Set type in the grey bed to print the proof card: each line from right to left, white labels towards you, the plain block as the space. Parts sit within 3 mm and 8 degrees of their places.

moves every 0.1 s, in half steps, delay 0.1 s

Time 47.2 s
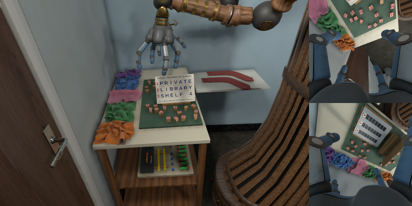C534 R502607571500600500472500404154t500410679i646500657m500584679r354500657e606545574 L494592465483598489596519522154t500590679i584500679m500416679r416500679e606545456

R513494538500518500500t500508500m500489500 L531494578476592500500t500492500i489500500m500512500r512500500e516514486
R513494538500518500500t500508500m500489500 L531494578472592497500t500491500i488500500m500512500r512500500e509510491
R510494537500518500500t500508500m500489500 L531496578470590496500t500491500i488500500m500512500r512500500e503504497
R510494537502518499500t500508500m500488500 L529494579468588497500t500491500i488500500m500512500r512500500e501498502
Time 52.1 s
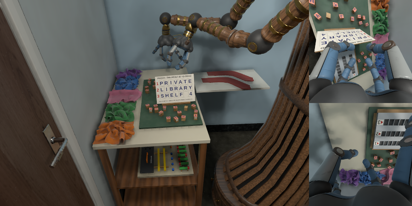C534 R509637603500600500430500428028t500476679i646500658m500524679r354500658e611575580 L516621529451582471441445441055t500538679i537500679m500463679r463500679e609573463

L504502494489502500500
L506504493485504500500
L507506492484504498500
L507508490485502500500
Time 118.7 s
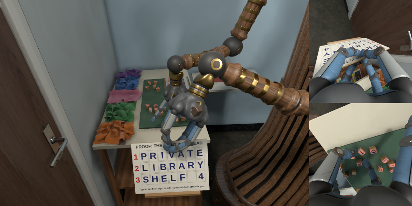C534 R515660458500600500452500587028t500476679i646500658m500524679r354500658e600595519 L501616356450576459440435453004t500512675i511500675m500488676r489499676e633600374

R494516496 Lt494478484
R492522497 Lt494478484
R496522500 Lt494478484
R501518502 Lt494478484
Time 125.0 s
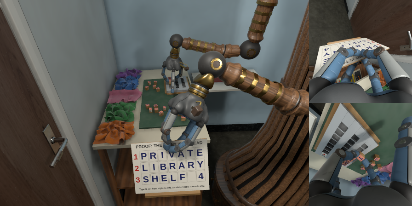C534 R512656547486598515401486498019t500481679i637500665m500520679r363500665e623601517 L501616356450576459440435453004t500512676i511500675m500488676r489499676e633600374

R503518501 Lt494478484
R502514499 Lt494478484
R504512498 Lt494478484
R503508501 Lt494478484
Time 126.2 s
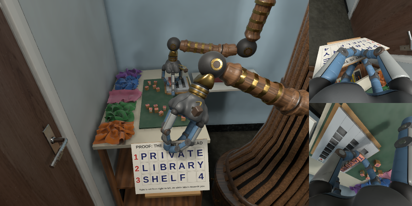C534 R512662547494599509400494498019t500481679i637500665m500520679r363500665e620600525 L502616356450576459440435453004t500512676i511500675m500488676r489499676e633600374

R497504508487500491500 Lt494478484
R501502502491500495500 Lt494478484
Lt494478484
Lt494478484
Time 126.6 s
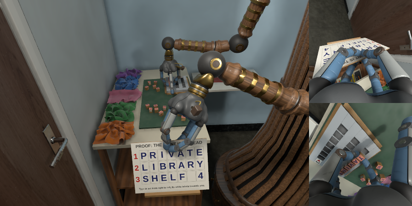C534 R511663548502600499400502498019t500482679i637500665m500520679r363500665e613597536 L501616356450576459440435454004t500512676i511500675m500488676r489499676e633600374

Lt494478484
Lt494478484
Rt500501499i502500498m500498499 Lt494478484
Rt500499500i501500500m500500501 Lt494478484
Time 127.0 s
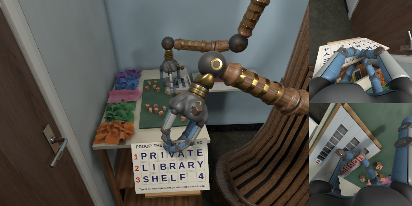C534 R511663548502600498400502498019t500482679i637500665m500520679r363500665e613597536 L502616356450576459440435453004t500512676i511500675m500488676r489499676e633600374

Rm500501500 Lt494478484
Rt500498500i501500499m500502500 Lt494478484
Rt500498500i500500501m500503499 Lt494478484
Rt500497500i498500502m500503500 Lt494478484
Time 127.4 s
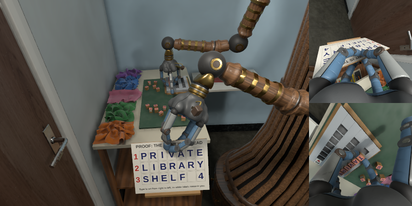C534 R511663548502600498400502498021t500480679i637500665m500521680r363500665e613597536 L501616356450576459440435454004t500512676i511500675m500488676r489499676e633600374

Rt500497500i503500497r496500497 Lt494478484
Ri507500495m500501500r494500495 Lt494478484
R502494499i505500496r493500494 Lt494478484
R502486499i505500496r495500496 Lt494478484
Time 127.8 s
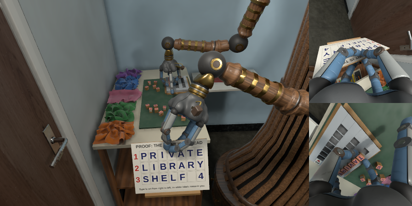C534 R511663548502600498400502498027t500477679i637500666m500524679r360500663e613597536 L501616356450576459440435454004t500512676i511500675m500488676r489499676e633600374

R502476499i506500495r496500497 Lt494478484
R503466501i505500495 Lt494478484
R493466508502504499500e487492524 Lt494478484
R477472521502510499500i503500498e472484541 Lt494478484
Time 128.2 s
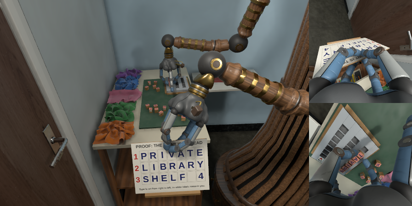C534 R511659548502600499400502498028t500476679i644500660m500524679r354500658e613596536 L501616356450576459440435454004t500512676i511500675m500488676r489499676e633600374

R455486542501516502500i505500496e454472554 Lt494478484
R430502564501526502500e432460564 Lt494478484
R416512576501530502500i501500498e417452564 Lt494478484
R413518579502532504500e415448554 Lt494478484
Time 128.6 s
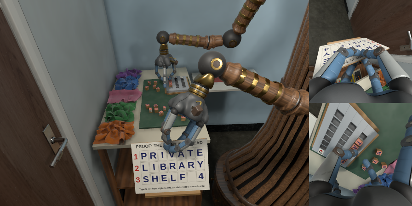C534 R501656557502600500401502511028t500476679i646500658m500524679r354500658e604591547 L502616356450576459440435454004t500512676i511500675m500488676r489499676e633600374

R430516564502526504500 Lt494478484
R457510541500516504500i501500500 Lt494478484
R479506521500510504500i500500501 Lt494478484
R493502508i500500501 Lt494478484
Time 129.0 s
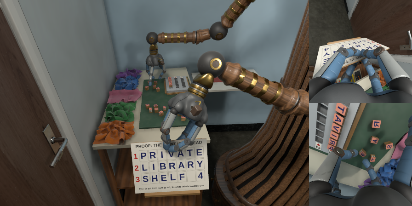C534 R486660571501600500404502529028t500476679i646500657m500524679r354500658e588581556 L501616356450576459439435454004t500512676i511500675m500488676r489499676e633600374

R499500503 Lt494478484
Lt494478484
Lt494478484
Ri501500499 Lt494478484
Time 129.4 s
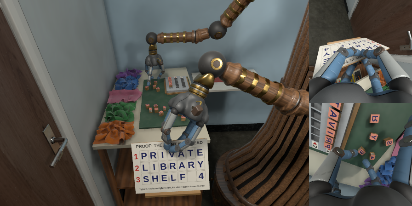C534 R485660572500600500405500531028t500476679i645500658m500524679r354500658e587580556 L502616356450576459440435454004t500512676i511500675m500488676r489499676e633600374

Lt494478484
R502504495 Lt494478484
R501514488 Lt494478484
R501520487i502500498 Lt494478484
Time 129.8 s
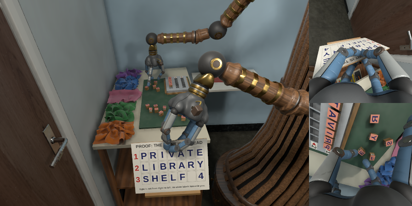C534 R484662571500600500405500531028t500476679i644500659m500524679r354500658e587581556 L502616356450576459440435454004t500512676i511500675m500488676r489499676e633600374

R500520491501500502500 Lt494478484
R501518497 Lt494478484
R502514499 Lt494478484
R502506499 Lt494478484
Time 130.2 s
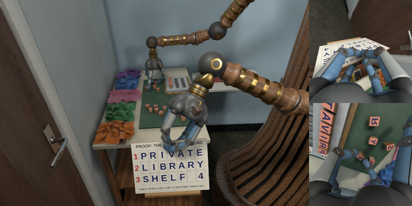C534 R484667570500600500405500531028t500476679i644500659m500524679r354500658e587581554 L501616356450576459440435454004t500512676i511500675m500488676r489499676e633600374

Lt494478484
Lt494478484
Lt494478484
Lt494478484
Rt500505500i502500498m500494500 Lt494478484
Lt494478484
Rt500505500m500494500 Lt495478484
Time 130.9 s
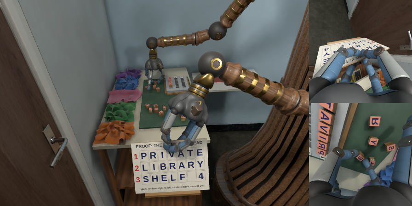C534 R484667570499600500405499531026t500477679i644500660m500523679r354500658e587581554 L501616356450576459440435454004t500512676i511500675m500488676r489499676e633600374

Rt500505500m500494499 Lt495478484
Rt500503498i502500498m500496497r501500501 Lt495478484
Ri500500499r503500502 Lt495478484
R502492499i499500501r504500503 Lt495478484
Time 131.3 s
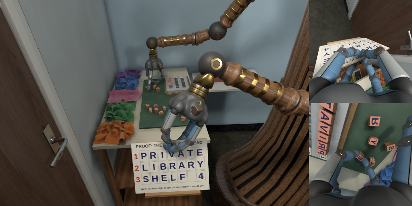C534 R484667570499600500405499531018t500481680i643500661m500519680r355500658e587581554 L502616356450576459440435454004t500512676i511500675m500488676r489499676e633600374

R502482499t500502499r503500503 Lt495478484
R502470499i501500499m500497499r505500504 Lt495478484
R504460498 Lt495478484
R509456491503498501500 Lt495478484
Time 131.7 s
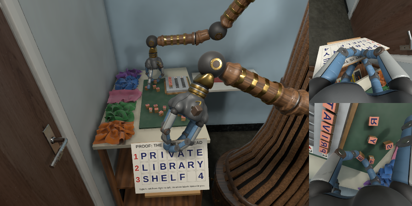C534 R484664570499600500405499531019t500481679i641500662m500519679r359500662e587581554 L501616356450576459440435454004t500512676i511500675m500488676r489499676e633600374

R521462479503494503500i498500501r502500502 Lt495478484
R541468459506488504500 Lt495478484
R559468442509480505500i496500503e569542464 Lt495478484
R572476430512476508500r498500498e581548446 Lt495478484
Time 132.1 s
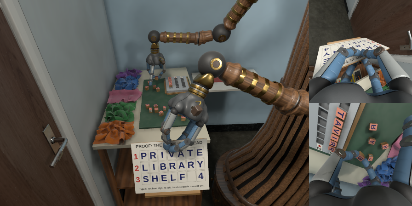C534 R490655564496600504403495524019t500481679i639500663m500519679r362500665e599589549 L501616356450576459439435454004t500512676i511500675m500488676r489499676e633600374

R574488427512478508500 Lt495478484
R569500429511480506500 Lt495478484
R561510437511480504500r502500501 Lt495478484
R554516445511482504500 Lt495478484
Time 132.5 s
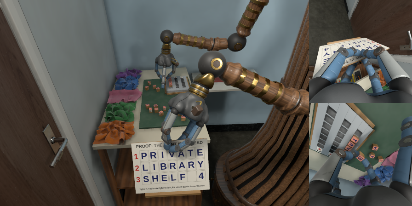C534 R503652551489599510401488509019t500481679i636500665m500519679r361500663e613597535 L502616356450576459440435453004t500512676i511500675m500488676r489499676e633600374

R538516458510488502500 Lt495478484
R525514473507492501500 Lt495478484
R516508486 Lt495478484
R508504494 Lt495478484
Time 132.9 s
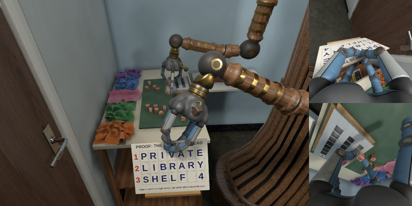C534 R511655542485598515401485498019t500481679i636500665m500519679r363500665e624601516 L502616356450576459440435453004t500512676i511500675m500488676r489499676e633600374

Lt495478484
Lt495478484
Lt495478484
Lt495478484
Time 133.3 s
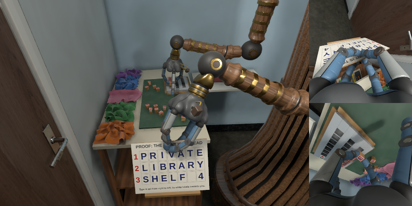C534 R512656542486598516401486498019t500481679i636500665m500519679r364500665e624601514 L501616356450576459440435453004t500512676i511500675m500488676r489499676e633600374

Lt495478484
Lt495478484
R503500501 Lt495478484
R503508501499498498500 Lt495478484
R503516501498498496500 Lt495478484
R501518502 Lt495478484
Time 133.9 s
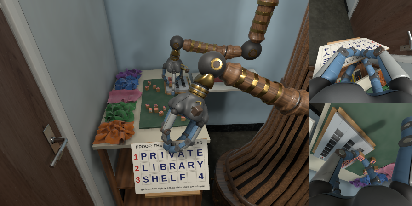C534 R512657542487598515401487497019t500481679i636500665m500519679r364500665e624601515 L502616356450576459440435453004t500512676i511500675m500488676r489499676e633600374

R503516501 Lt495478484
R502514499 Lt495478484
R504510498 Lt495478484
Lt495478484
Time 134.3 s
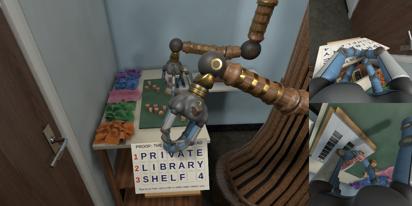C534 R512661542487598515401488497019t500481679i636500665m500519679r364500665e624601516 L501616356450576459440435453004t500512676i511500675m500488676r489499676e633600374

R504502498 Lt495478484
R505500498 Lt495478484
R506500495 Lt495478484
R504500498494500496500 Lt495478484
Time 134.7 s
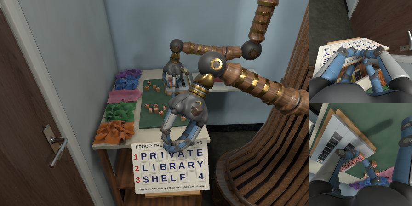C534 R513661541487598515401487497019t500481679i636500665m500519679r364500665e624601514 L501616356450576459440435453004t500512676i511500675m500488676r489499676e633600374

R499502503486500489500 Lt495478484
R496504511482500484500 Lt495478484
R493506514481500482500 Lt495478484
R494506511485500487500 Lt495478484
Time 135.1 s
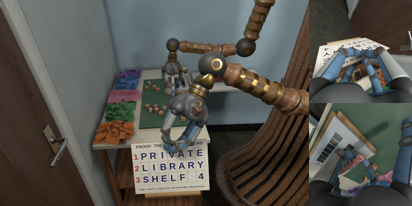C534 R512663542497600504400498498019t500481679i636500665m500519679r364500665e617599529 L501616356450576459440435453004t500512676i511500675m500488676r489499676e633600374

R498502505490500493500 Lt495478484
R502500499 Lt495478484
R502498499497500499500e493496519 Lt495478484
Lt495478484
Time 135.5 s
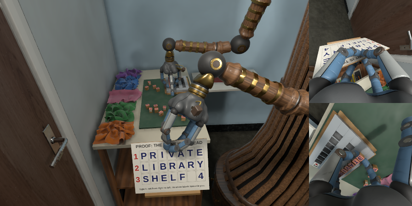C534 R512664542501600499400501498019t500481679i636500665m500519679r364500665e615598533 L502616356450576459440435454004t500512676i511500675m500488676r489499676e633600374

Lt495478484m518538466
Lt495478484
Lt495478484
Rt500501499m500498499 Lt495478484
Rt500501500m500499500 Lt495478484
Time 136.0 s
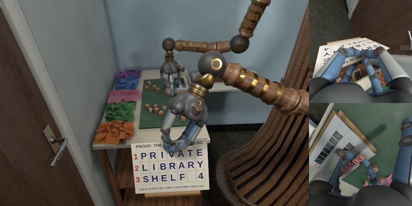C534 R511663542501600499400501498019t500481679i636500665m500519679r364500665e615597534 L501616356450576459440435453004t500512676i511500675m500488676r489499676e633600374

Rt500499500m500501500 Lt495478484
Rt500498500m500502500 Lt495478484
Rt500497500m500503500 Lt495478484
Rt500497500m500503500 Lt495478484
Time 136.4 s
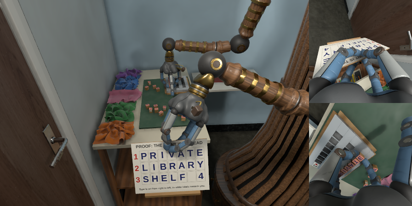C534 R512663542501600499400501498022t500479679i636500665m500521679r364500665e615597534 L501616356450576459440435454004t500512676i511500675m500488676r489499676e633600374

Ri504500497m500503500r496500497 Lt495478484
Ri507500495r494500495 Lt495478484
Ri507500494r493500494 Lt495478484
Ri506500495r494500495 Lt495478484
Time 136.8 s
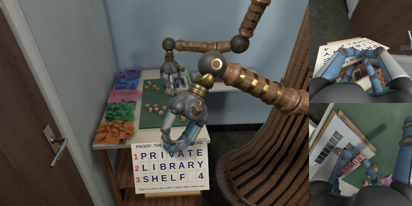C534 R512663542501600499400501498028t500477679i642500661m500524679r359500661e615597534 L501616356450576459440435454004t500512676i511500675m500488676r489499676e633600374

R503494501 Lt495478484
R503486501 Lt495478484
R502476499r499500499 Lt495478484
R502468499 Lt495478484
